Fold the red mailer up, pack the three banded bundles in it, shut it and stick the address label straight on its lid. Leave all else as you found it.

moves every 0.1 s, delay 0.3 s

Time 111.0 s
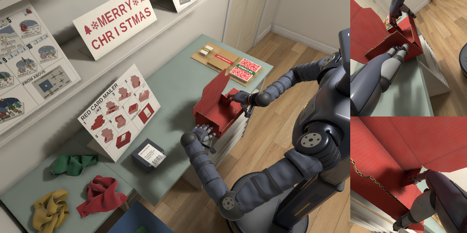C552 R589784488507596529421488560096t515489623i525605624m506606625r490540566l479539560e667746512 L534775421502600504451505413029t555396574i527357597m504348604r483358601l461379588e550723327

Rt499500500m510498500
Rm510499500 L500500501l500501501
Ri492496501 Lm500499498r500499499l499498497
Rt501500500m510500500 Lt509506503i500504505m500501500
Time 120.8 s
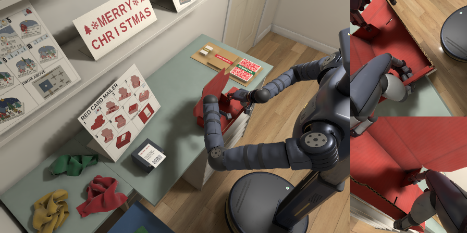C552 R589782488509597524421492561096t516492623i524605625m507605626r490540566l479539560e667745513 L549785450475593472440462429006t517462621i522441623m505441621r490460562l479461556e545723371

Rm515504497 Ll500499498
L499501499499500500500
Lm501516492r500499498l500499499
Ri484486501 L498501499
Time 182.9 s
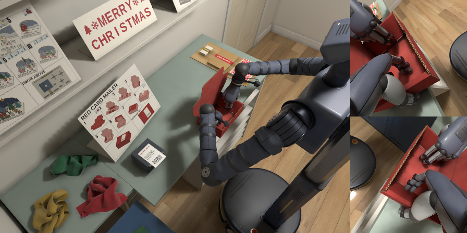C552 R583783491518596522440529425043t515518625i523575625m506578626r490540566l479539560e662738519 L554789455492599491438488423050t515486624i524420625m507421625r490460566l479461560e539743364

R498504504502500498500i500501500
R497505505504500497500t500505500m500499500
R496505505504500496500t500505500
R496505504504500496500t500505500
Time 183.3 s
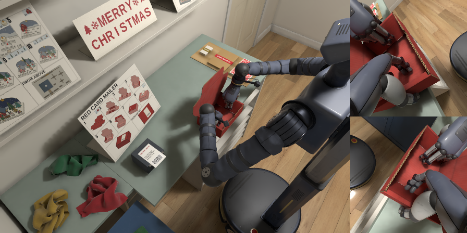C552 R583783491518596523440529425040t515520625i524575625m506577625r490540566l479539560e662738519 L554789455492599491438488423050t515486624i524420626m507421625r490460566l479461560e539743364

R497504504t500505500
R499503503t500507498i500497500m500496499
Rt500508498i500496500m500495499r500500498l500500499 Lt499490499
R500501502t500509497i500494499m500493498l500500498
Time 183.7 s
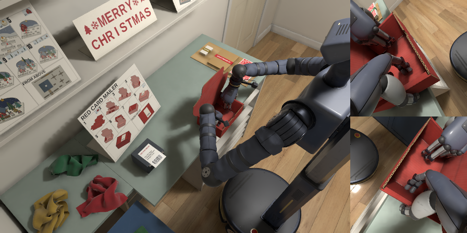C552 R582785492523593529442537427036t515525625i524576625m506577625r490540566l479539560e658738518 L554789455492599491438488423050t515486624i524421626m507421625r490460566l479461560e539743364

R500501502i499494499r500500497
R499501502t500508498i499494499m500494499l500501498 Li500504500
R499500502t500508498r500501498l500501498
R500500503t501510498i500495499m500494499
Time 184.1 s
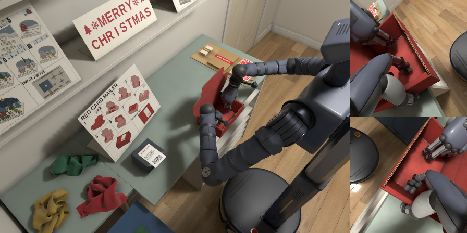C552 R583785493523593529442537427028t515530623i524573625m506574625r490540564l479539558e658738518 L554789455492599491438488423050t515486624i524421626m507421625r490460566l479461560e539743364

Rt501511497i500494499m500493498
R500501503t501511497i500493499m500491498r500500499
R500501503t500512496i499492498m500490497l500500499
Rt500513496i499491498m499489497r500500499
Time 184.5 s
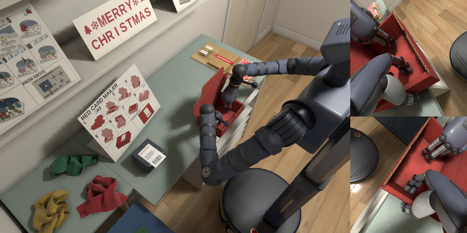C552 R583785493523593528442536427027t516531623i523572625m506574625r490541562l479540556e659738519 L554789455492599491438488423050t515486624i524420625m507421625r490460566l479461560e539743364

R500500503t501514496
hold
R500500503t501515495i499490498m500488496r500501499l501500499
R500500503t501516495i499489498m500487496
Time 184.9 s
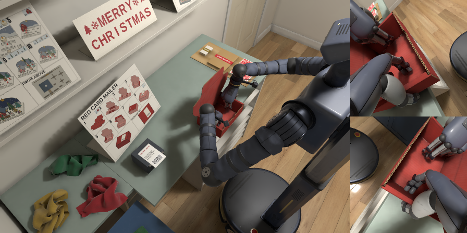C552 R583785493523593528442536427025t516532623i524571625m506573625r490541561l478540555e659737519 L554789455492599491438488423050t515486624i524420625m507421625r490460566l479461560e539743364

R500500504498501501500t501517494m500486496
R501499504496501503500t501517494i499488498r500500499
R501499503494500505500t501518493i499488497m499487496 Lt500490499
R500499502494500505500t501519493i499488497l500501499
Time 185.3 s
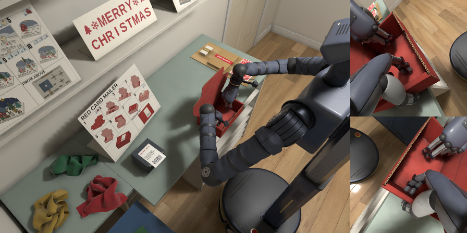C552 R583785494522593528442536427020t516535623i524570625m506571624r490542560l479540555e660737519 L554789455492599491438488423050t515486624i524420625m507421625r490460566l479461560e539743364

R499498502494500505500t502520492i498488496m499488496
R499498502494500505500t502521492i498488497m500489496r499500499
R499498501493500505500t502522491i498488497m500488496
R499498501494500504500t502523490i499488497 Lt500489499
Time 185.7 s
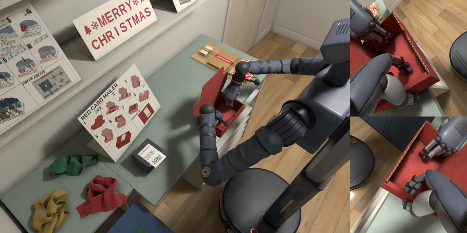C552 R584784494516597520439525425013t515538622i524565624m506566624r490541560l479540554e664738519 L554789455492599491438488423050t515486624i524421625m507421625r490460566l479461560e539743364

R499499501496500503500t502525489i499487496m500489496r500501499l500500499
Rt503527487i499487495m500489495
R498499500t503528486i499487495m499488495
Rt503530485i498487495r500500499
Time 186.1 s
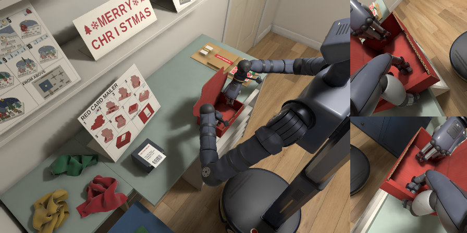C552 R584784495509599511438514423008t516539623i523562624m506562623r490542559l478541553e669739519 L554789455492599491438488423050t515486624i524421625m507421625r490460566l479461560e539743364

Rt503531484m499490496
R498500500m500489496
R498505501498500501500t503530484r500500499l500501499
R499510501497500502500t503527487i499489496m500491496r500500498
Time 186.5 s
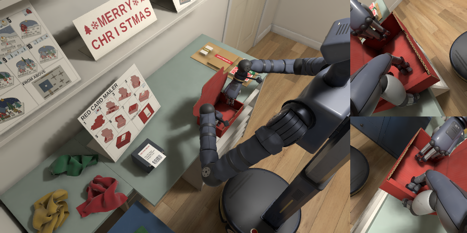C552 R584784495508599510438513423004t515540623i523559623m505559623r490543558l478541553e670739519 L554789455492599491438488423050t515486624i524421625m507421625r490460566l479461560e539743364

R499513501t502524489i499491497m500493497
R499517501t502523490i499493498m500494498r500500499 Li500505501
R499520501t503523490
R500521502t503523490i499495498l500500499 Lt500488499
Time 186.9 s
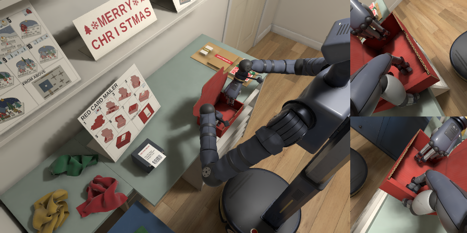C552 R584784495505600508438510422003t515540623i523559623m506559623r490543557l478542552e671740519 L554789455492599491438488423050t515486624i524421625m507421625r490460566l479461560e539743364

R501521502t502523490m499496498
R501519502i500496499m499497499
R500513502501501495500t502523491l501500500
R500506501502501494500
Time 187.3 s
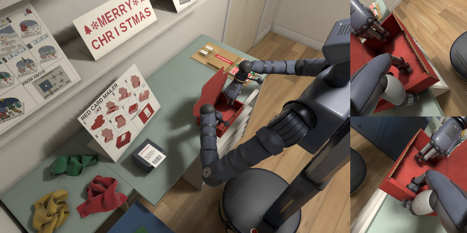C552 R583785494504600509438510422004t516538624i522557623m506557622r490543555l478542551e671740519 L554789455492599492438488423050t514486624i523421626m507421625r490460566l479461560e539743364

R499505500501501495500t502522491
Rt502521491
Lt501488499
hold
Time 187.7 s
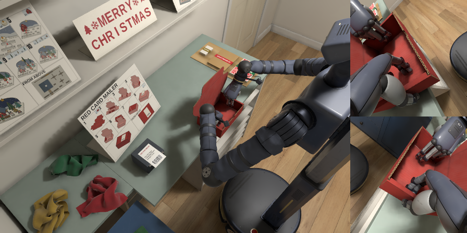C552 R584785495508599512438515423004t516539624i523558624m506558623r490543555l478542551e670740519 L554789455492599492438488423050t515486624i523421626m507421625r490460566l479461560e539743364

Rt503523490i499494498m500495498 L499510497t501492500i501500500m500496501
Rt503525488i499493497m500494497 L498497496497500502500t500502500i501491500m500488500
L496480495498499501500t500504500i501489499
L494461498502499499500t500508500i500490499
R499505502 L491454498504499497500t500509500
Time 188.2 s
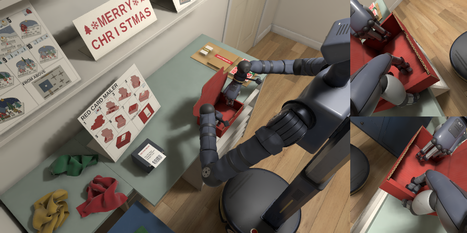C552 R584785494509599512438515423004t516539624i523558624m506558623r490543555l478542551e669740519 L554789454492599491438488423050t515485625i524420626m507419625r490460566l479461560e539743364

R489505508500500499500 L487461497505496497500t500508500e493488490
R478505516 L483471496506491497500e498490484
R473505520500499499500 L479482494506487497500
R473505520 L477488492507484497500
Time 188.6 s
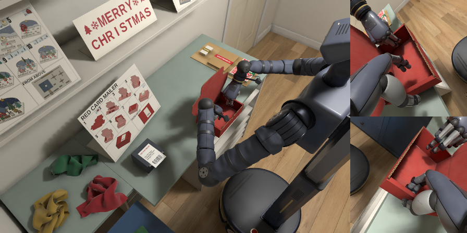C552 R583785495509599512438515423004t516539623i523559623m506558622r490543555l478542551e669740519 L551773453494600495439492421068t515493625i524409625m507409625r490460566l479461560e535738362

R474505519 L477491491508483497500
R474504520500499499500 L477491491508483498500
R474504521 L477491492507483498500
R473504520t501523490i499490497 L477491492507483497500
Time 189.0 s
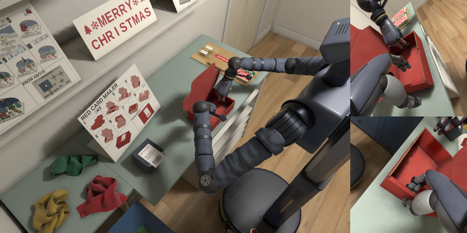C552 R571785503509599512439515422004t517540623i523559624m506559622r490543555l478542551e659737519 L543765450499600504457503410072t515496625i524409625m507409625r490460566l479461560e535733352

R473504519 L477491491508483497500
R474504519500499500500 L478490491508483498500
R474504520 L478490492507483498500
R475504519501499499500 L479492493507484498500e512498484
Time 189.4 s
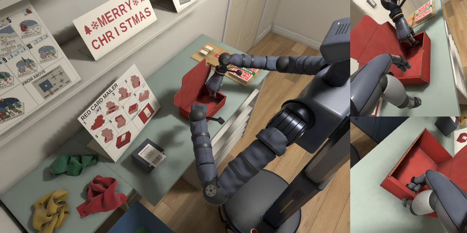C552 R560785511509599512440515421004t517540623i523559624m506558622r490543555l478542551e646733517 L533760447500599516481515403072t515496625i524409625m507409625r490460566l479461560e538728341

R484504513 L486496496504490499500
hold
hold
L501500501500500500500
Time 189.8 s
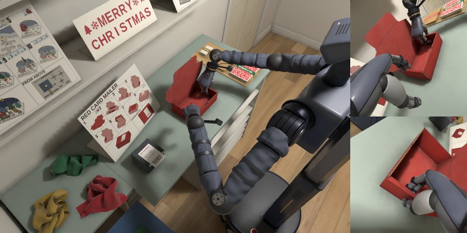C552 R549785518509599512441515421004t516539624i524559624m506558622r490543556l478542551e632726512 L524756444498597526505526404072t515496625i524409625m507409625r490460566l479461560e542724332

hold
hold
hold
hold
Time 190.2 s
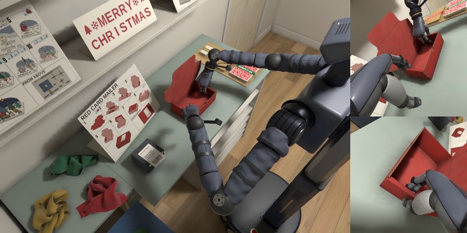C552 R548785518509599512441515421004t516540624i524559624m506559622r490543556l478542551e629724512 L524756444498596526506526404072t515496625i524409625m507409625r490460566l479461560e543724331

L500501501
L500501502
hold
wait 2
R500500501500500500500
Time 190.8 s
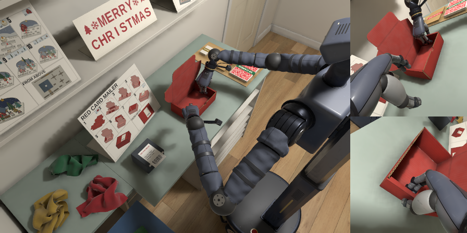C552 R548785518509599512441515421004t516540624i524559624m506559622r490543556l478542551e629724512 L524756444498596526506526404072t515496625i524409625m507409625r490460566l479461560e543725331

hold
R500501500
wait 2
Rt501517493i498493497m500495498
Rt500505498i500498499m500498499
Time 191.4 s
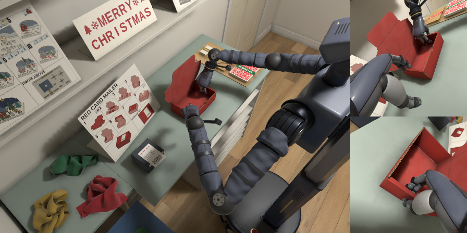C552 R548785519508599512441515421004t516540624i524559624m506559622r490543556l478542551e629725512 L524756444498596526506526404072t515496625i524409625m507409625r490460566l479461560e543725331

Rt500499500i500501500m500501500
Rt500498500i501502500m500502500
Rt500497500i500504500m500504500
Rt500495500i500505501m500505501
Rt499482500i500514501m500515502r500499502l500499501
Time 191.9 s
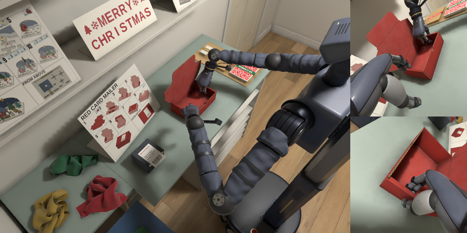C552 R548785518508599512441515421007t516538624i524560624m506559623r490543556l478542551e629725512 L524756444498596526506526404072t515496625i524409625m507409625r490460566l479461560e543725331

Rt499476500i500522501m500522502r500498507l501498505
Rt499472501i500527501m500528502l500498504
Rt500480500i500518500m500518501r500498511l501498506
Rt500489500i500507500m500508500r500499510
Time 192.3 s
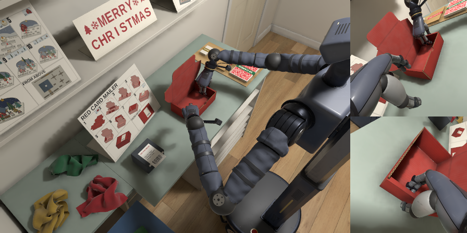C552 R548785518509599512441515421027t516527624i524570625m506570624r490543556l478541551e629725512 L524756444498596526506526404072t515496625i524409625m507409625r490460566l479461560e543725331

Rr500500510l501500504
Rr500501508l500500502
Rr500501507
R501502501
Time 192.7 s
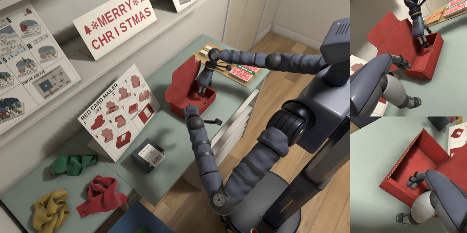C552 R548784518508599513441515420072t515504625i524591625m506591625r490539564l479539558e629724512 L524756444498596526506527404072t515496625i524409625m507409625r490460566l479461560e543725331

R503487502497500500500r499501506
R504471503494501502500
R505464505494503503500r500501499
R509468508495507503500r500500495
